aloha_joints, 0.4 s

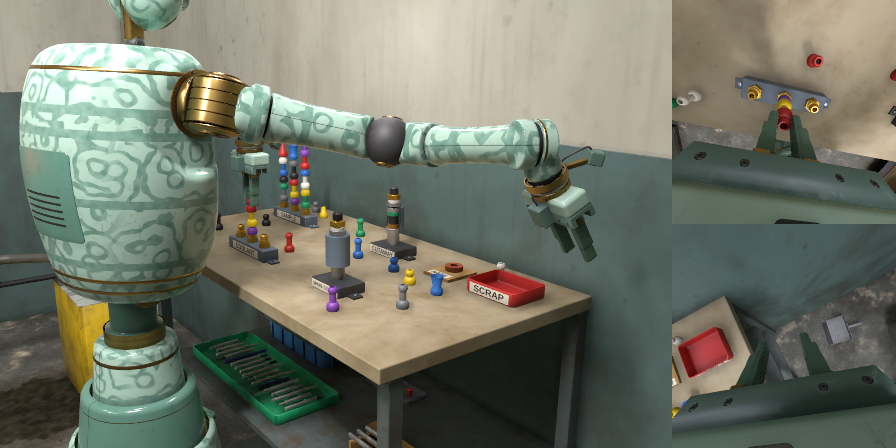R joints 77 37 87 64 106 103 78, 344 -794 1021, 44 -25 -86, -50 -87 0, 44. L joints 94 17 -99 111 116 -99 110, 367 22 985, -1 1 -100, -26 -97 0, 18. Torso joints 369. Base. Camera -742 -1181 1347, 74 62 -25, 64 -77 -1
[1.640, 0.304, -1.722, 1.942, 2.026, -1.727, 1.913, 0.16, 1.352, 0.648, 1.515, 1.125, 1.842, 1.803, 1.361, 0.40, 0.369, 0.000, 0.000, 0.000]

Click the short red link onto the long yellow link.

[1.634, 0.307, -1.724, 1.942, 2.017, -1.723, 1.909, 0.40, 1.352, 0.648, 1.515, 1.125, 1.841, 1.803, 1.361, 0.40, 0.369, 0.000, 0.000, 0.000]
